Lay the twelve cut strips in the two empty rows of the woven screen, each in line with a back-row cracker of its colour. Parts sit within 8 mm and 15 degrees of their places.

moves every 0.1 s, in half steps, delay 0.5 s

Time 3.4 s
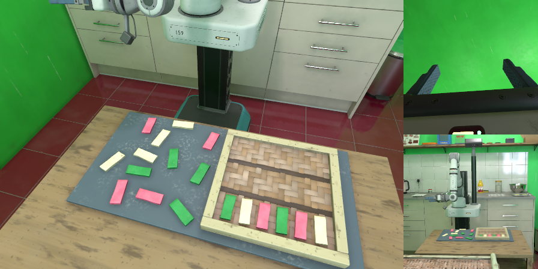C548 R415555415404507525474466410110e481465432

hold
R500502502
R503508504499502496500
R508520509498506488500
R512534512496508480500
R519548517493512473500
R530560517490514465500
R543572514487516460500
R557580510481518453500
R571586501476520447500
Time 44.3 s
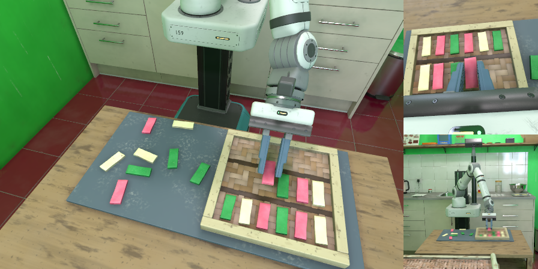C548 R530602315481569430404500526021e522489409

hold
R502500502
hold
hold
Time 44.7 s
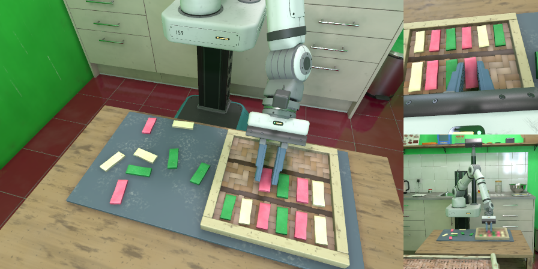C548 R529608314481569430404500526021e523493406

hold
R500500500500500500510
R500500500500500500503
hold
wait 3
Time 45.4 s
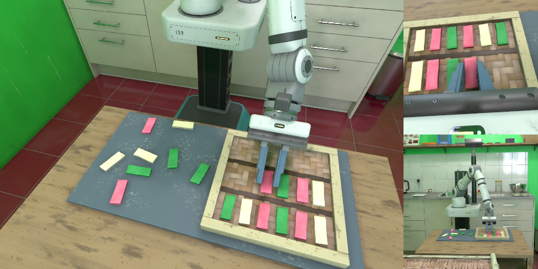C548 R530609314481569430404500526021e523494406

hold
hold
R500486500
R498472500
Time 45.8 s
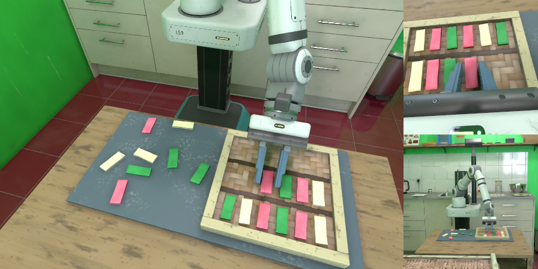C548 R530609314481569430404500526024e523494406

R492466510500490500500
R481468518500480500509
R471476528502472500500
R465484533502466500500
R464490537502462500500
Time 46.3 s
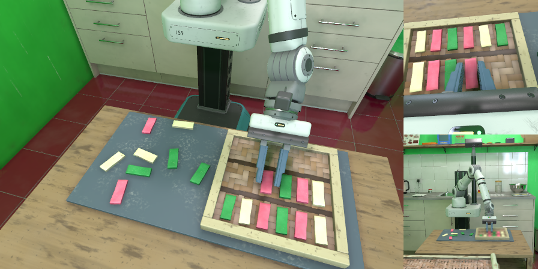C548 R530606314481569430404500526024e523492407

R466494537502462500500
R466496537502462500500
R466498537502460500500
R464498537500460500500
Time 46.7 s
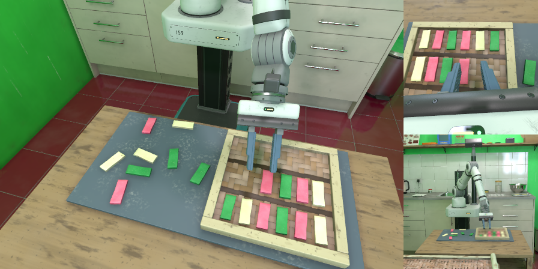C548 R524601320497569428400500504033e515484411

R466498537500460500500
R466500537502460498500
R466500537502460500500
R464502539502460500500
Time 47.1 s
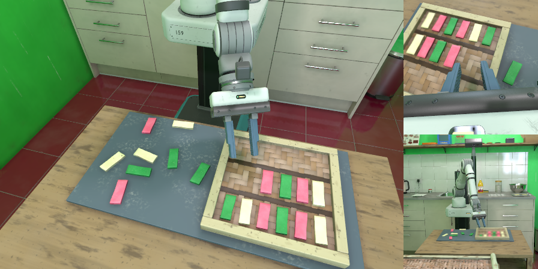C548 R517600327514570430402500480033e503479414

R466502539500460500500
R464502539500460500500
R464502539500460500500
R464504539502460500500
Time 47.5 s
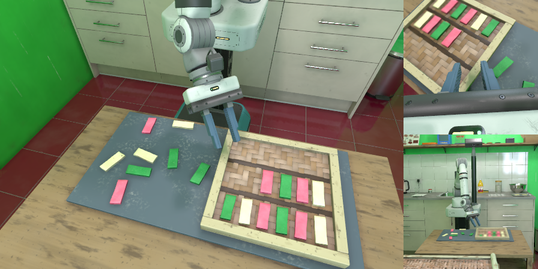C548 R509600334533570437412500453033e492477415

R464506539502460500500
R464506539500460500500
R464506539500460500500
R463508539500460502500
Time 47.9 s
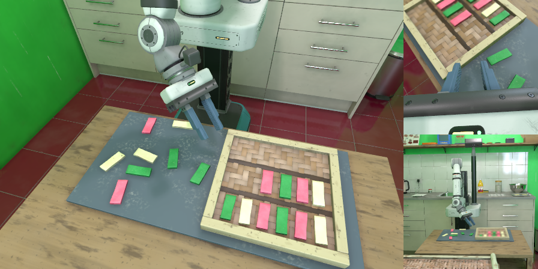C548 R501601343550570449429500430033e481478416

R463508539500462502500
R466508535502464500500
R471508530502468500500
R480508522500476500500
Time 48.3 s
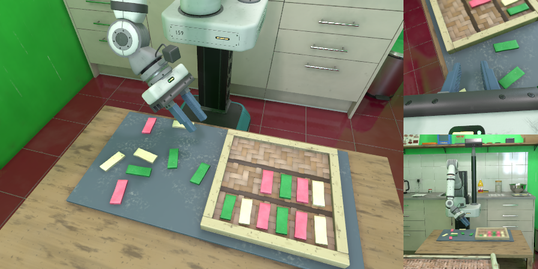C548 R494602351562571466452500412033e472481416

R487506517500486500500
R494502509500492500500
hold
hold
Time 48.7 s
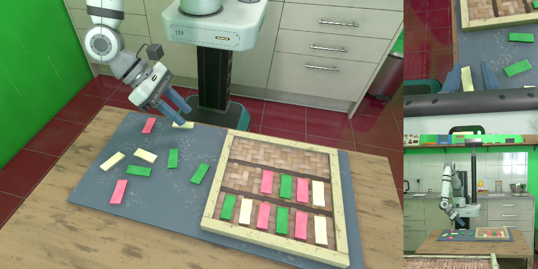C548 R486604358568571484476500403033e466485415

hold
R506512499500502500500
R510526498
R510532500
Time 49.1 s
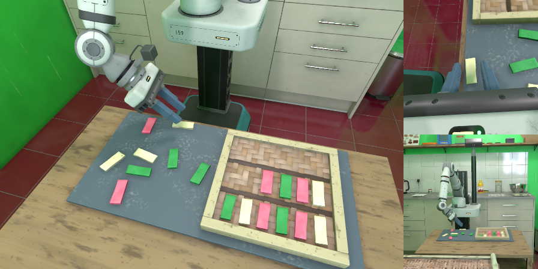C548 R484605361569572489484500401033e464486414

R506528501
R502520502
R500512500
hold
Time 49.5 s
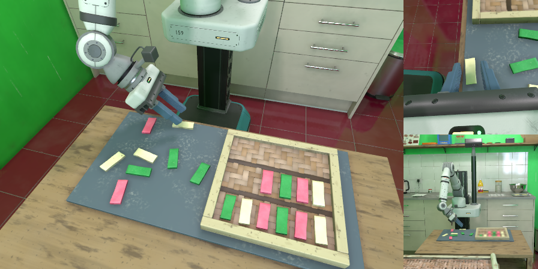C548 R485607360569572488483500401033e464487413

R500500500
R500498500500500500485
hold
hold
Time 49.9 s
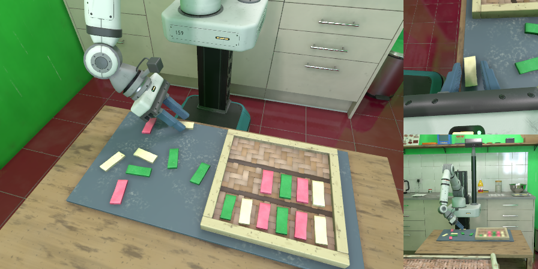C548 R486612360569571488483500401033e464490410

hold
hold
hold
R500486500500500500496
R502472500500502500500
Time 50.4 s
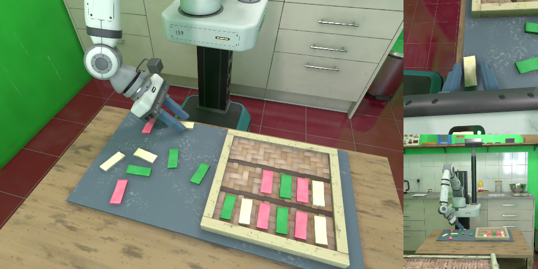C548 R486612360569571488483500401023e464490410

R507460493500508500500
R513456483500518500500
R522462474500528500500
R529470468500536500500
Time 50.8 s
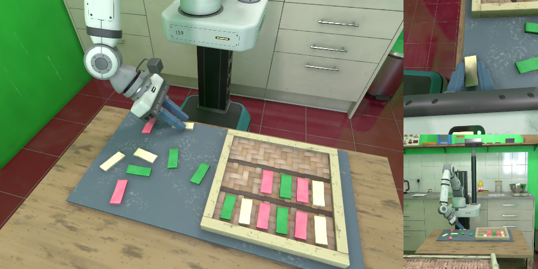C548 R486610360569572488483500401021e464490411

R530480464500538500500
R528486462500538502500
R530490464500540502500
R530492466500540500500
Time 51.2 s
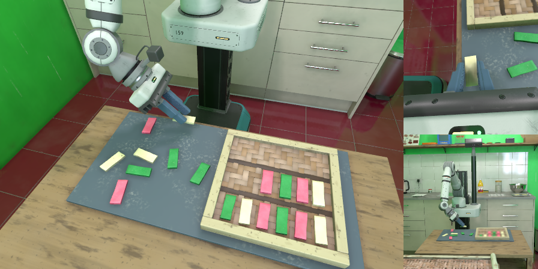C548 R489603357567572480471500404021e468483415

R528494464498538500500
R528496462498538500500
R530498464500540500500
R528498464500540502500
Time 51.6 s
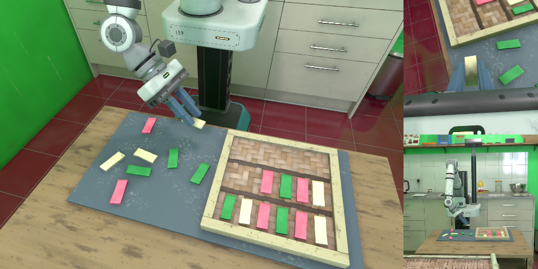C548 R496599348557572460442500419021e475478417

R528498464500538502500
R528498466500538500500
R528500464500540500500
R526502465498540500500
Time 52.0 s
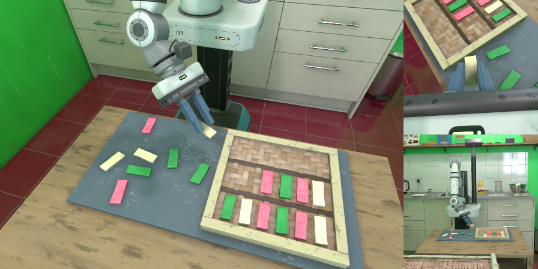C548 R502598341543571445421500438021e483476417

R528502464498540502500
R526502467500540502500
R526504467500538500500
R525506469500536500500
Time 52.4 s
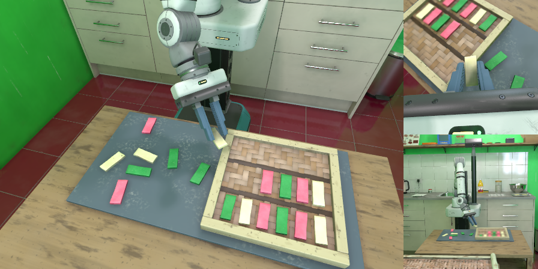C548 R508598334529572436409500459021e493476417

R524506467500536500500
R525506469500536500500
R523508471498536500500
R522508474498534500500
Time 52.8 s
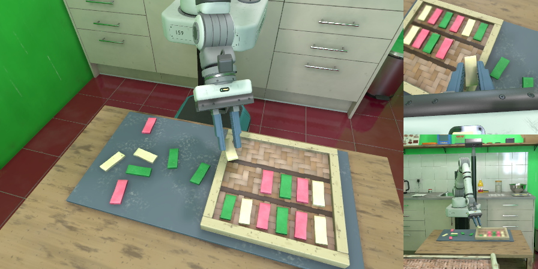C548 R514599327509572431401500486021e503478415

R516506479500526500500
R512506486500518500500
R505502493500510500500
hold
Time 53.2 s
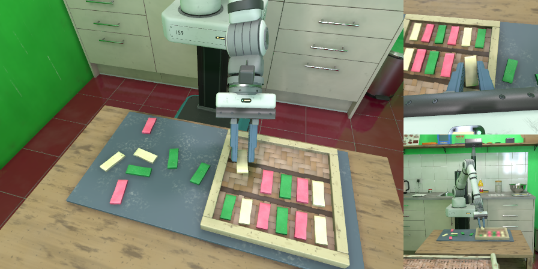C548 R519600320492571431401500512021e512482412

hold
R500502500
R500512498
R497524496
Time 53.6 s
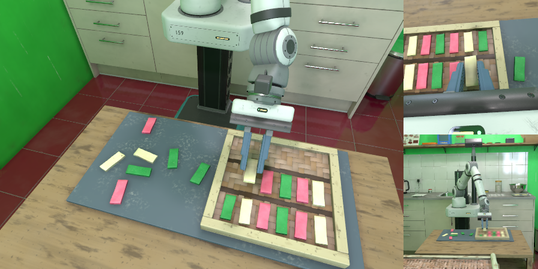C548 R522602317482571433403500526021e517486410

R495530497
R498528498
R502518500
R506510499
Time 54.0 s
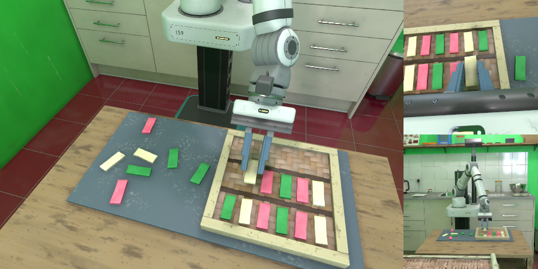C548 R522603317482572433404500526021e517487409

R506504499
hold
hold
hold
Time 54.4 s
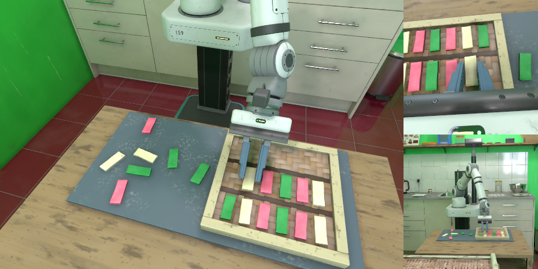C548 R522608316482571433404500526021e518491407

R500502500500500500510
R500502500500500500503
hold
hold
hold
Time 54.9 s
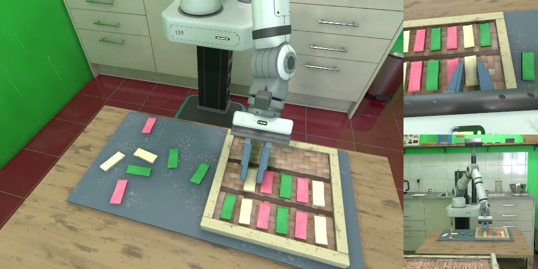C548 R522608316481571432404500526021e518491406

hold
hold
R500486500
R498472500500502500500
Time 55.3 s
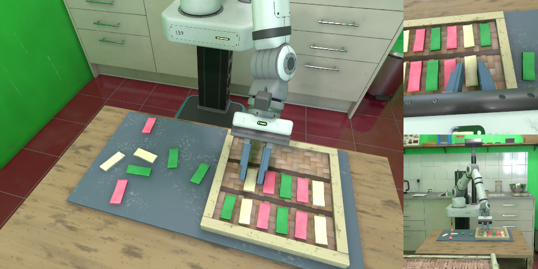C548 R522609316481571432404500526024e518491406

R481466506500506500500
R457468512500510500509
R428482519498516500500
R411494524496520501500
R413508524498520502500
R424510520498518502500
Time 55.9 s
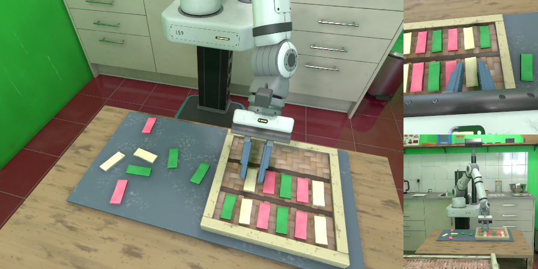C548 R522605316481571433404500527024e517488408

R444512516498512500500
R466510512498508500500
R483506505
hold
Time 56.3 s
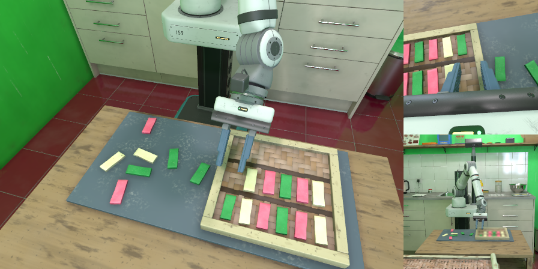C548 R506602320473570434408500539033e511485409

hold
hold
R499512496500500500495
R499524492
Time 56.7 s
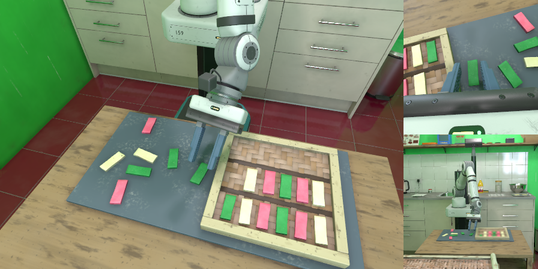C548 R496605323467569436411500546033e507485408

R499532492
R499528496
R500520500500498500500
R500510500
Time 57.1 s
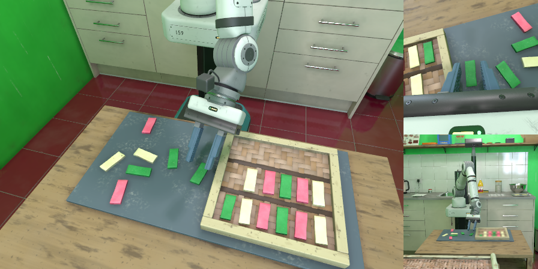C548 R496605323467569436411500546033e507486408

hold
hold
R500500500500500500490
hold
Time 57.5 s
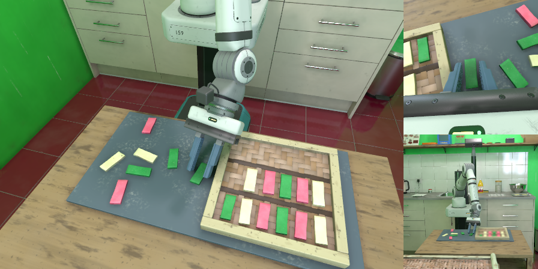C548 R495611322467569436411500546028e508490404

hold
hold
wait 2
R500486500500500500496
R500470500
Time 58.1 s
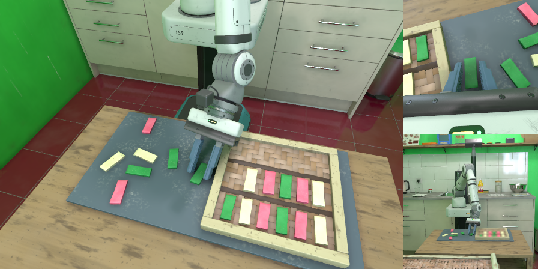C548 R495612321467569436411500545023e508491404

R506458499500498500500
R516452497500496500500
R540456495500488500500
R562468493500480500500
R570486491500478500500
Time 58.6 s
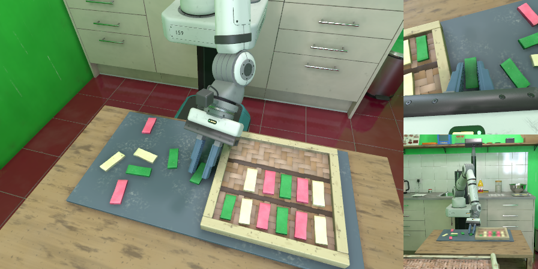C548 R495609321467569436411500545021e507489406

R563502490500480500500
R548510493500486500500
R530510497500490500500
R514504497
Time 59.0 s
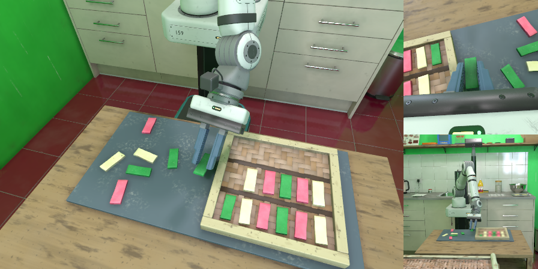C548 R503600321473569433407500538021e509483410

R504500499
hold
hold
R500512498
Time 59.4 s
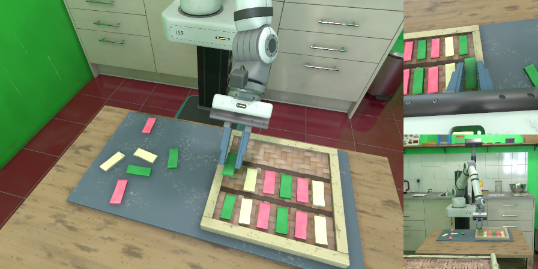C548 R514602319480569431404500527021e513484410

R499524496
R499530494
R499528496
R500520500
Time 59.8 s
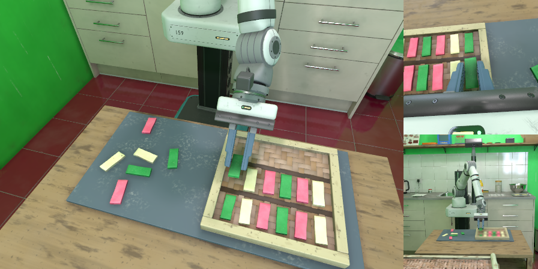C548 R514602319481569431404500527021e513485410

R500512502
hold
R500500500
hold
